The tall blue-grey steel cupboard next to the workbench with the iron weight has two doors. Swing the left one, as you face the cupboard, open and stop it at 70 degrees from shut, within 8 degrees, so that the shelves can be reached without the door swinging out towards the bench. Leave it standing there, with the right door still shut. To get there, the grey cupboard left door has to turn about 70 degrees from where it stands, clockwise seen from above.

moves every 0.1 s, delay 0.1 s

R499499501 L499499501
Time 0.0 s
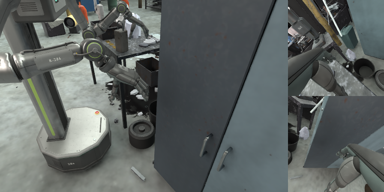C536 R485609399500600500599500516114t518487647i525624648m505625649r485625645l467623622e383554355 L489609601500600500401500484114t518513647i525376648m505376649r485375645l467377622e392601600

R501499498501501499500t500503501i500496501m500496500r500496500l500497501 L500496503
R505501495502504498500t500507501i500493501m500493500r500493500l500495503 L502490506
R511503488505508497500t500510501i500491500m500490500r500490500l500493504 L506479511
R518506482508513495500t500511500i500490500m500489500r500490500l500494503 L509467516
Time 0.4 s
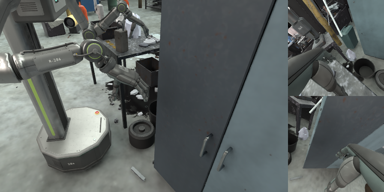C536 R486609398501600501599499514108t518493648i525618650m505619649r485620645l466619624e383554355 L489608602500600500401500484114t518513647i525376648m505376649r485375645l467377622e393601601

R524509476511516494500t500510500i500490500m500489500r500489500l501494503 L512458521
R528510473512519493500t500510500i500490500m500489500r500489500l500495502 L514453524
R530510471512520492500t500511500i500490500m500489500r500489500l500494502 L515450526
R531510471513520492500t500511500i500490500m500489500r500490500l500492502 L515449527
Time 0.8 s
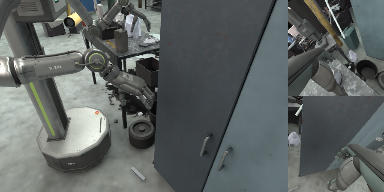C536 R495613390509599514599492493078t518507648i525603649m505603649r485604645l467609629e383556356 L494593609500600500401500484114t518513647i525376648m505376649r485375645l467377622e403593616

R531511472513520492500t500510500i500489500m500489500r500490500l500490501 L515448527
R532511473513520492500t500509500i500489500m500490500r500489500l500490500 L515448527
R532511474512521492500t500509500i500489500m500489500r500489500l500490500 L515448526
R533511474512521492500t500509500i500493500m500490500r500489500l500490500 L515449526
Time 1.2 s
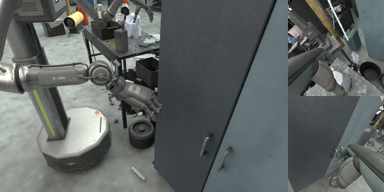C536 R506616382521595525595487470052t518519648i525589649m505590649r485590645l467596630e386560359 L499577617500600500401500484114t518513647i525376648m505376649r485375645l467377622e413580630

R533511476512521492500t500509500i500494500m500495500r500495500l500495500 L514452525
R534510476513521492500t500500499i500498500m500499500r500497500l500495500 L513456523
R535510478513521491500t501510498i500491499m500496499r500499500l500495500 L510464518
R535510479513521491500t500501500i500498500m500498500l500498500 L507473514
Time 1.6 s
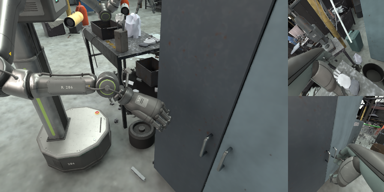C536 R518620374535588532584486448039t518526647i525583649m505584649r485584645l467588630e391566364 L504563624500600500401500484114t518513647i525376648m505375649r485375645l467377622e420568640

R536510482512521492500t500503500i500497500l500498500 L504483509
R537510484512521492500t501512497i500495498m500497499 L501491505
R539509486512521492500t499500500i500502500m500501500
R540509489513521492500t499497501m500501500
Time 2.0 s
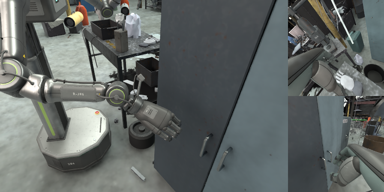C536 R530623369549580534569488429025t519536646i525578648m505581648r485584645l467586630e400572371 L505559626500600500401500484114t518513647i525376648m505375649r485375645l467377622e421564642

R540507492513520492500
R540507496512520492500t500497501
R538505500511519493500
R535503505510518493500
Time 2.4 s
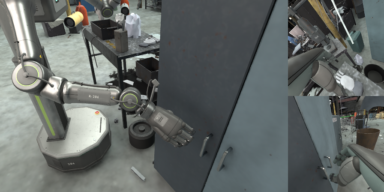C536 R542625366561572534554493416036t518529648i525583649m505583649r485584645l467586630e408575377 L505559626500600500401500484114t518513647i525376648m505375649r485375645l467377622e421564642

R529501507509515495500
R521500507506511496500
R513499505504507497500
hold
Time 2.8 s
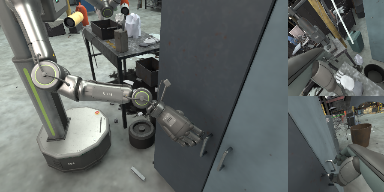C536 R552626368570565530540499408036t518529648i525583649m505583649r485584645l467586630e419579386 L505559626500600500401500484114t518513647i525376648m505375649r485375645l467377622e421564642

hold
R500498501500501500500
hold
hold
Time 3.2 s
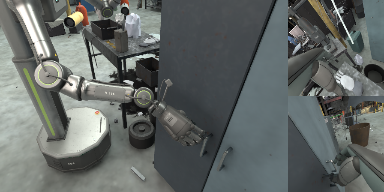C536 R553626368571564529538500408036t518529648i525583649m505583649r485584645l467586630e420579386 L505559626500600500401500484114t518513647i525376648m505375649r485375645l467377622e421564642

hold
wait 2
R498497501 L498498501
R497497501
hold
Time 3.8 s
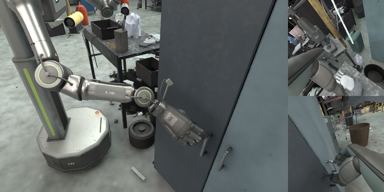C536 R553626368571564529538500408036t518529648i525583649m505583649r485584645l467586630e420579386 L505559626500600500401500484114t518513647i525376648m505375649r485375645l467377622e421564642

L498499501
R499498500
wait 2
R499500501 L498501501
R499506501e503508502 L498507501e501508498
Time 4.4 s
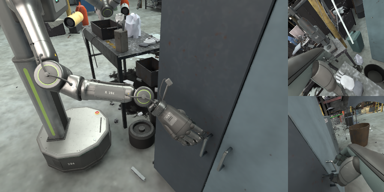C536 R553626368571564529538500408036t518529648i525583649m505583649r485584645l467586630e420579386 L505559626500600500401500484114t518513647i525376648m505375649r485375645l467377622e421564643

R499514501e503517502 L498516501e501517498
R499524501e503525502 L499525500e501526498
R499532500e504530504 L499532500e499532497
R499533500e504530504 L499533500e499533497
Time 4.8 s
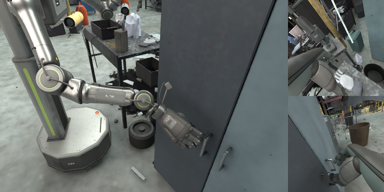C536 R553632368571564529538500408036t518529648i525583649m505583649r485584645l467586630e420585387 L505566626500600500401500484114t518513647i525376648m505375649r485375645l467377622e421570642

R499530500e503530503 L499531501e500531498
R499528501e503530503 L499530501e501530498
R499527501e503529502 L499528501e501529499
R499527501e503529502 L499527501e501529499
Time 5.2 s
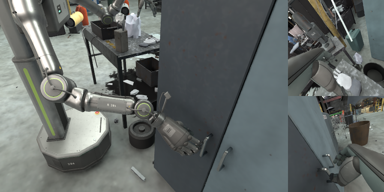C536 R553641368571564529538500408036t518529648i525583649m505583649r485584645l467586630e420592387 L505575626500600500401500484114t518513647i525376648m505375649r485375645l467377622e420578642

R499525501e502528501 L499526501e502528499
R499521501e501527499 L499521501e504525500
Re501519499 L498514501e504517500
hold
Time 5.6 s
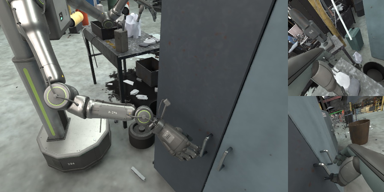C536 R553650368571564529538500408036t518529648i525583649m505583649r485584645l467586630e420601387 L505583626500600500401500484114t518513647i525376648m505375649r485375645l467377622e420587642

hold
hold
L499500500
hold
hold
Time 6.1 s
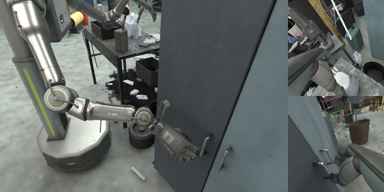C536 R553650368571564529538500408036t518529648i525583649m505583649r485584645l467586630e420604386 L504584626500600500401500484114t518513647i525376648m505375649r485375645l467377622e421589643

R508505503t500502500i500499500r500499500l500499500
R518510505t500505500i500495500m500496500r500495500l500495500
R529516509t500505499i500498500m500499500
R535518512t501515496i500493498m500496499r500494500l500494500
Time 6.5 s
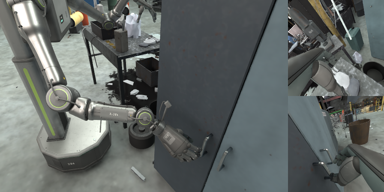C536 R556652369571564529538500408031t518532648i525580649m505581649r485581645l467583630e425604390 L504584626500600500401500484114t518513647i525376648m505375649r485375645l467377622e421589642

R535519513t500502500i500498500m500498500r500499500l500498500 L499500501
R532516513t500500501i500497500m500496500r500496500l500496500
R524512511t499497502i500498501m500497501r500495500l500495500
R517507508t500502500i500496500m500496500
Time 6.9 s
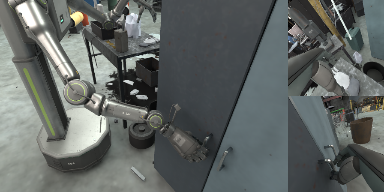C536 R566658372571564530538500408022t518537647i525577649m505578649r485577645l467579630e436602397 L505584626500600500401500484114t518513647i525376648m505375649r485375645l467377622e421589642

R509503505t500503500i500496500m500496500
Rt501507498i500497499m500498499
Rt502520493i500490497m500495498
R499499501t500500501i500498500m500498500r500498500l501498500
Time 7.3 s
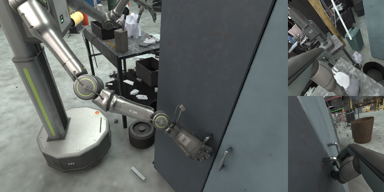C536 R570660374571564529538500408013t519542647i525572648m505573648r485572645l467575630e443599402 L505584626500600500401500484114t518513647i525376648m505375649r485375645l467377622e421589643

Rt499496502i500499501m500497501r500495500l501495500
Rt499493504i500501502m500498502r500495500l500495500
Rt499501501i500497501m500496501r500500499l500495500
Rt500503500i500496500m500495500r500501499l500495500
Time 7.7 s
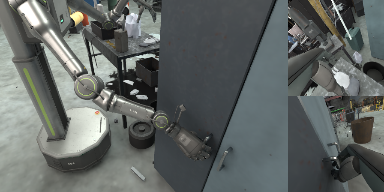C536 R571660374571564529538500408009t518543648i525569649m505570649r485570645l467570630e443599402 L505584626500600500401500484114t518513647i525376648m505375649r485375645l467377622e421589643

Rt500505500i500494500m500494500l500495500
Rt500504500i500494500m500494500l500496500
Rt500504500m500495500
Rt500503499i500497499m500498499
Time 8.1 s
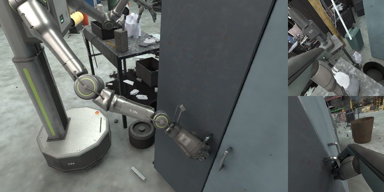C536 R571660374571564529538500408000t518547648i525563650m505564650r485572644l467565630e443599402 L505584626500600500401500484114t518513647i525376648m505375649r485375645l467377622e421589643

Rt501515494i499491496m500496497r500499500
Rt503529488i498484493m500493496r500497499
Rt503521492i499487495m500495498
Rl500496500
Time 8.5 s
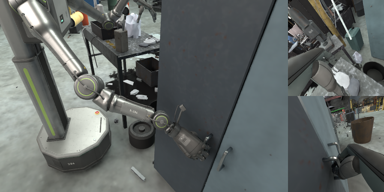C536 R571661374571564529538500408000t517552647i524562649m505560648r485571644l467564630e443599402 L505584626500600500401500484114t518513647i525376648m505375649r485375645l467377622e421589643

Rt505530485i499479491m501492496r501496499
Rt506534482i498478490m501491495
R498498500m501491495
R494498498
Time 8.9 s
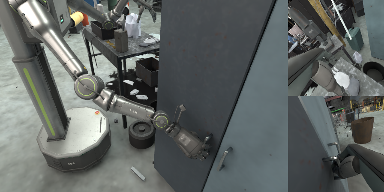C536 R571661374571564529538500408000t517553646i525561649m504560648r485571644l467560630e443599402 L505584626500600500401500484114t518513647i525376648m505375649r485375645l467377622e421589643

R489498495500502500500
R479498489500505500500r500495498
R468498483500507500500
R453498478501510500500
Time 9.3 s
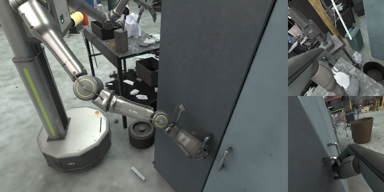C536 R569660373572564527536499407000t516553646i524561650m504560648r485571645l467560630e439602400 L505584626500600500401500484114t518513647i525376648m505375649r485375645l467377622e421589643

R444498475501512500500
R440499478501513500500 L498499501
R438499481501514500500r501496499
R436499484501515500500 L500500502
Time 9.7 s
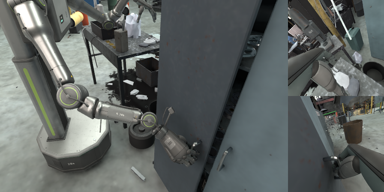C536 R552660365574565517523499403000t516553646i524561650m504560648r485570644l467560630e420608392 L504584626500600500401500484114t518513647i525376648m505375649r485375645l467377622e421589643

R433499487501515499500
R431499491501515499500
R431499494501515499500
R431499499501515499500
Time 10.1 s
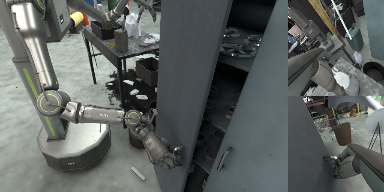C536 R531661360576565505507499400000t516553646i524561650m504560648r485571644l467560630e402612388 L505584626500600500401500484114t518513647i525376648m505375649r485375645l467377622e421589643

R431499503500515499500
R431499507500515499500
R432499511501515499500
R432499515501515499500
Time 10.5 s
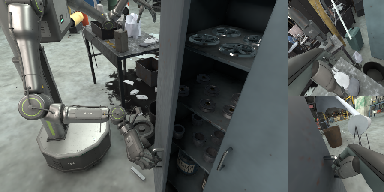C536 R509661359576565492490499400000t516553646i524561650m504560648r485571644l467560630e385614388 L505584626500600500401500484114t518513647i525376648m505375649r485375645l467377622e421589642

R433500518501515499500
R434500523501515499500
R436500526501515499500
R439500529500514499500
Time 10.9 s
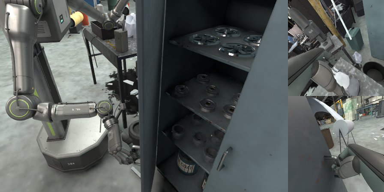C536 R488661364574564480474500403000t516553646i524561650m504559648r485571644l467560630e370618394 L505584626500600500401500484114t518513647i525376648m505375649r485375645l467377622e421589642

R444500530500514499500
R451500530500513500500
R458500527501511500500
R469500522501508499500
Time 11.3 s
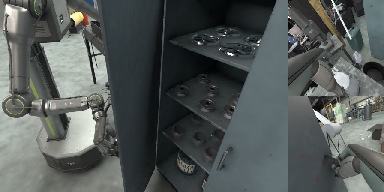C536 R471661373570564469460499408000t516553646i524561650m504559648r485570644l467560630e359623405 L505584626500600500401500484114t518513647i525376648m505375649r485375645l467377622e421589642

R478500516501506499500
L498499500
hold
hold
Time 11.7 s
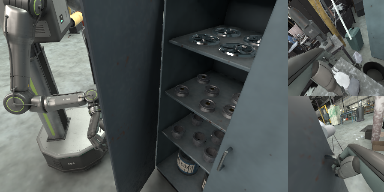C536 R464661377568564465454500411000t516553646i524561650m504559648r485570644l467560630e356625411 L505584626500600500401500484114t518513647i525376648m505375649r485375645l467377622e421589642

L499499500
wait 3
R499500500
R500501500
hold
hold
Ri499477489
hold
hold
R499501500t505528485i497482491m501494496r500497499l500502500
Rt503509495i499496497m500504500r500502500l499509501
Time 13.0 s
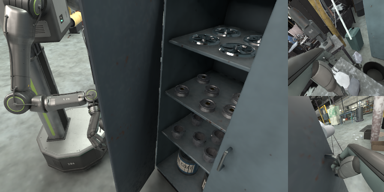C536 R464661377568565465454500411000t517554646i526561649m504559648r485571644l467560630e356625411 L504584626500600500401500484114t518513647i525376648m505375649r485375645l467377622e421589642

R498500501t501487501i498512500m500511500r500505500l499517501
Rt500478503i496521502m500518502r500506500l500518500
R497500501t501475503i499515501m500514501r500507500l502509499
Rt500487502i499510501m500509501l501506499
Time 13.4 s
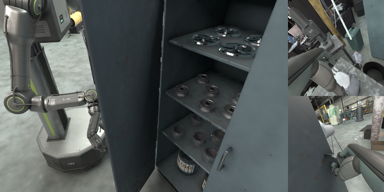C536 R463661378568564465454500411015t518540647i526573649m505573649r485576644l466578631e356625411 L505584626500600500401500484114t518513647i525376648m505375649r485375645l467377622e421589642

R498499501i499504500r500502500
R498499501l500503500
Rt500501500
R496499501
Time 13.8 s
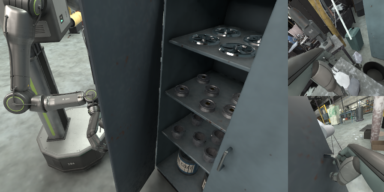C536 R463661378568564465454500411029t518532648i525579649m505578649r485580644l467581630e355625412 L505584626500600500401500484114t518513647i525376648m505375649r485375645l467377622e421589642

R490499504
R480499508t500499500i500501500m500501500r500501500l500501500
R466500512t500496500i500504500m500505500r500505500l500505500
R453500515t500492500i500508500m500508500r500508500l500508500
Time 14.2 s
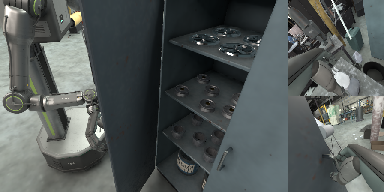C536 R460661380568564465454500411029t518532648i525579649m505579649r485580644l467582630e350624414 L505584626500600500401500484114t518513647i525376648m505375649r485375645l467377622e421589642

R445500515t500490500i500510500m500510500r500510500l500510500
R442499513t500492500m500508500l500508500
R447499508r500504500l500504500
R457499504
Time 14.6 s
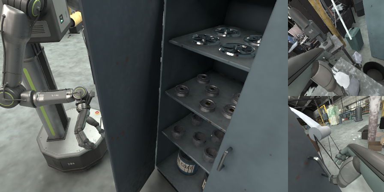C536 R443661384568564465454500411050t518522648i525590649m504590649r485590645l467593630e333621423 L504584626500600500401500484114t518513647i525376648m505375649r485375645l467377622e421589642

R472500501
hold
hold
hold
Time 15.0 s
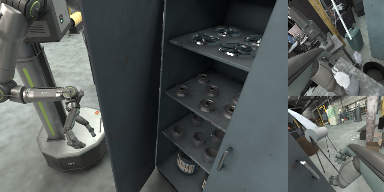C536 R434661385568564465454500411052t518521648i525590649m504591649r485591645l467594630e326618425 L504584626500600500401500484114t518513647i525376648m505375649r485375645l467377622e421589642

hold
hold
hold
R499499499
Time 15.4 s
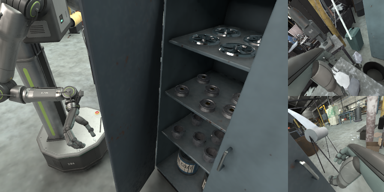C536 R434661385568564465454500411052t518521648i525590649m504591649r485591645l467594630e326618425 L505584626500600500401500484114t518513647i525376648m505375649r485375645l467377622e421589642

hold
hold
hold
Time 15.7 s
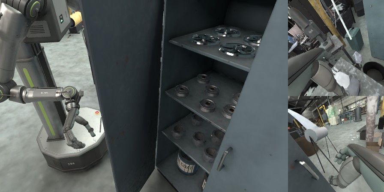C536 R434661384568564465454500411052t518521648i525590649m504591649r485591645l467594630e326618425 L505584626500600500401500484114t518513647i525376648m505375649r485375645l467377622e421589642

R499500500
done
